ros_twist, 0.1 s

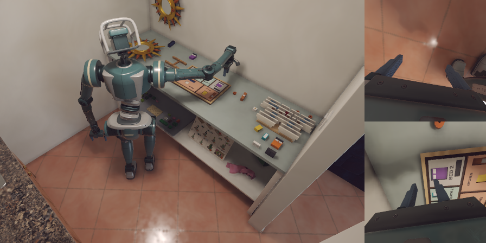R 313 -729 912, 1 0 -100, -83 56 -1, 43. L 96 375 295, -1 1 -100, 0 -100 -1, 110. Base. Camera -1157 -300 1996, 66 -4 -75, -2 -100 4

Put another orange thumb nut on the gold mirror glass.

right_twist: {linear: {x: 0.000, y: 0.000, z: 0.000}, angular: {x: 0.00, y: 0.00, z: 0.00}}
right_gripper: {position: 0.043}
left_twist: {linear: {x: 0.000, y: 0.000, z: 0.000}, angular: {x: 0.00, y: 0.00, z: 0.00}}
left_gripper: {position: 0.110}
cmd_vel: {linear: {x: -0.128, y: -0.123}, angular: {z: -0.25}}
